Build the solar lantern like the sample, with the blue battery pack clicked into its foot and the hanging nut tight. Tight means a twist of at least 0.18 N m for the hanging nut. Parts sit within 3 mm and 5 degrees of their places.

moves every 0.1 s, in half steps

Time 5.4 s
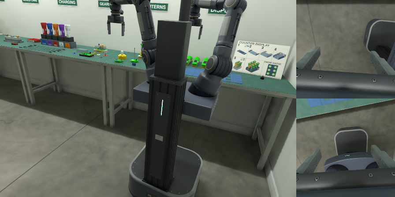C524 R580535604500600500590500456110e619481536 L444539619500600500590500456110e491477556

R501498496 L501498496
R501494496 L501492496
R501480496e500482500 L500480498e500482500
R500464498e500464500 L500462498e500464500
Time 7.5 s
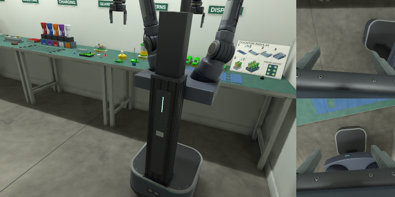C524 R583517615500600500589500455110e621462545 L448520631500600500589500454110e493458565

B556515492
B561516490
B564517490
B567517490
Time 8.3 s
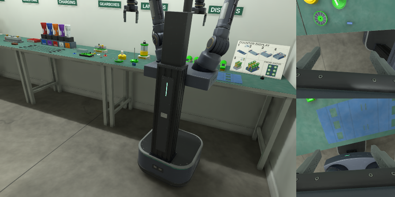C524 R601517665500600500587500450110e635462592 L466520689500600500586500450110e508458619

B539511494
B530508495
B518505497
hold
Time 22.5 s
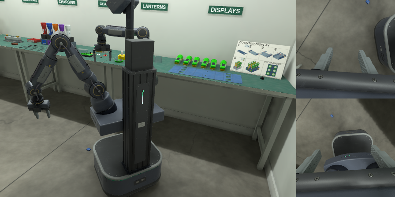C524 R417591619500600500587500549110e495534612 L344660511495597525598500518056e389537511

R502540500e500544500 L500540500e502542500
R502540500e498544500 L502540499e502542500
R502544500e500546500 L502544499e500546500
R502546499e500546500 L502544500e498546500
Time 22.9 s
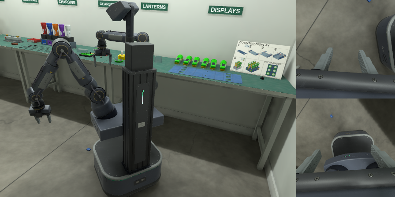C524 R417599619500600500587500549110e495543612 L344667511495597525598500518056e389546511

R502542499e500544500 L500540500e500544500
R502544499e500544500 L500542500e500544500
R502542500e500544500 L502542499e500544500
R502542500e500544500 L502542500e500544500
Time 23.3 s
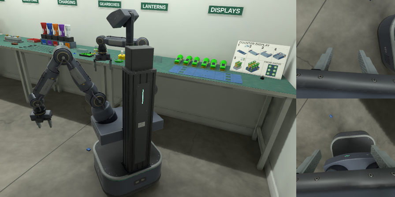C524 R417609619500600500587500549110e495553612 L344677511495597525598500518056e389555511

R502536500e498544500 L502536500e503542503
R502532499e499544498 L500532500e507540506
R502524499e499536498 L500524498e505532505
R502516499e500522500 L500516498e502520500
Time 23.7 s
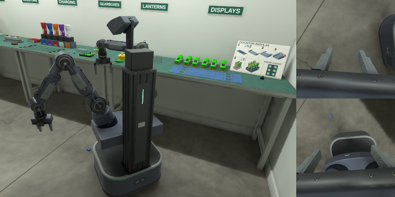C524 R417615619500600500587500549110e495561612 L344684511495597525598500518056e390563512

R502510500e500510502 L502510500e500510498
R502506500
hold
hold
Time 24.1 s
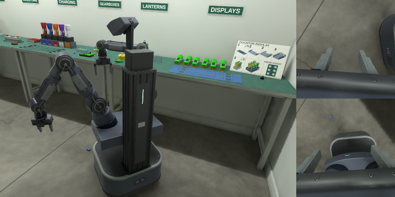C524 R417616619500600500587500549110e495562612 L344685511495597525598500518056e390565512

L502516515502504500500
L502536533504506499500
L503560554509510498500
L504574567509514498500
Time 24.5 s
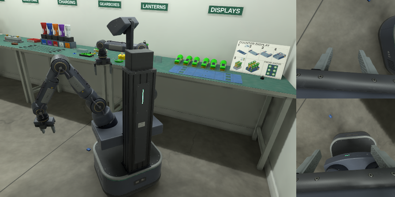C524 R417617619500600500587500549110e495562612 L344692517497596529599499514056e385568509

L506580574510514501500
L506582576510514501500
L506582574511514499500
L504582575509514498500
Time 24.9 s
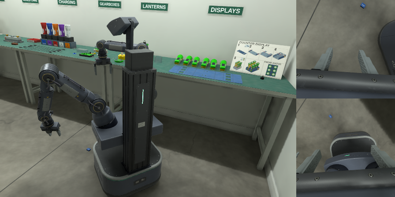C524 R417617619500600500587500549110e495562612 L345711534502593536600497502056e371581502

L506580574508512500500
L506580574508512500500
L509580570508512500500
L509580570508512500500
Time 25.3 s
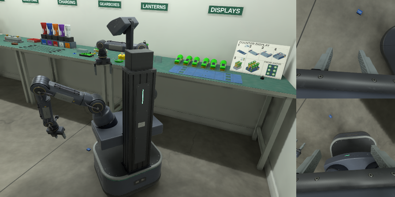C524 R417617619500600500587500549110e495562612 L346728550506591541600496493056e356599501

L511580571508512500500
L513580571510514501500
L517582570511514499500
L519582571511514499500
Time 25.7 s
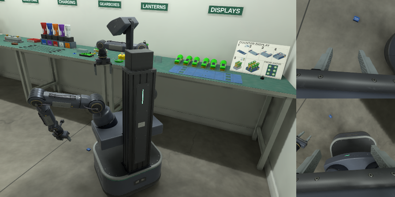C524 R417617619500600500587500549110e495562612 L349745564511588547598496483056e346619504

L522582569511514499500
L524582568511516499500
L527578563513518499500
L534578562513518499500
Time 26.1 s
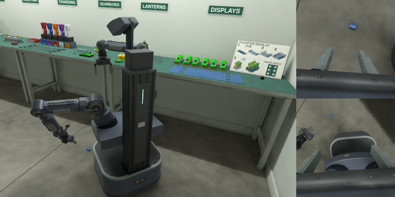C524 R417617619500600500587500549110e495562612 L354762578519583552596497471056e342641510

L538580561513518499500
L542582562511516499500
L541580560510514501500e514598543
L542580560510514501500
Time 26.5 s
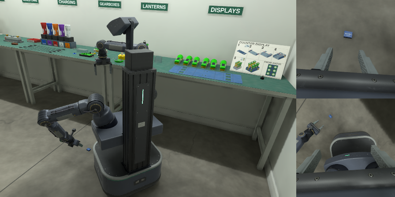C524 R417617619500600500587500549110e495563612 L363779591525579556592499460056e343663517

L536570553508512500500
L531562547506508500500
L527556542504504501500
L520548536
